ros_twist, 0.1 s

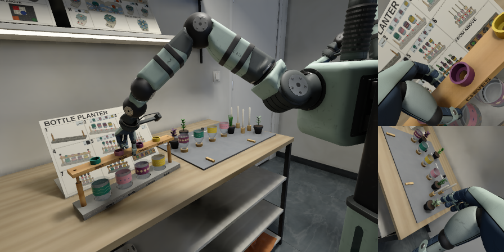R 389 -235 1132, 1 0 -100, 64 76 1, 81, tips 13 -10 103, 18 89 104, 3 90 105, -11 90 102. L 309 669 945, 1 0 -100, -85 -52 -1, 44, tips 12 -10 105, 20 -66 105, 5 -66 105, -8 -28 56. Base. Camera -389 629 1218, 93 -25 -28, -28 -96 -5

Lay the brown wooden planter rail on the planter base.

right_twist: {linear: {x: 0.000, y: 0.000, z: 0.000}, angular: {x: 0.00, y: 0.00, z: 0.00}}
right_gripper: {position: 0.081}
right_thumb: {thumb_x: 0.000, thumb_y: 0.000, thumb_z: 0.000}
right_index: {index_x: 0.000, index_y: 0.000, index_z: 0.000}
right_middle: {middle_x: 0.000, middle_y: 0.000, middle_z: 0.000}
right_ring: {ring_x: 0.000, ring_y: 0.000, ring_z: 0.000}
left_twist: {linear: {x: 0.003, y: -0.008, z: -0.020}, angular: {x: 0.00, y: 0.00, z: 0.00}}
left_gripper: {position: 0.029}
left_thumb: {thumb_x: 0.000, thumb_y: 0.000, thumb_z: 0.000}
left_index: {index_x: 0.000, index_y: 0.000, index_z: 0.000}
left_middle: {middle_x: 0.000, middle_y: 0.000, middle_z: 0.000}
left_ring: {ring_x: 0.000, ring_y: 0.000, ring_z: 0.000}
cmd_vel: {linear: {x: 0.000, y: 0.000}, angular: {z: 0.00}}
